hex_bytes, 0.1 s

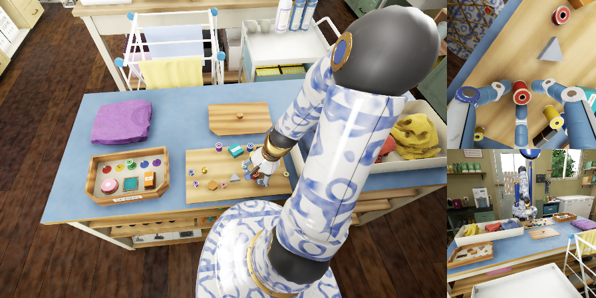R 114 702 347, -17 98 4, -27 -9 96, 34, tips 0 -25 147, 21 13 146, -21 12 147. Base. Camera 737, 0 84 54, 100 0 0

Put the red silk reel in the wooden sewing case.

7FC7FC7FF800800800D3B8008227FF7E57F27FF8227EC7FF800800800
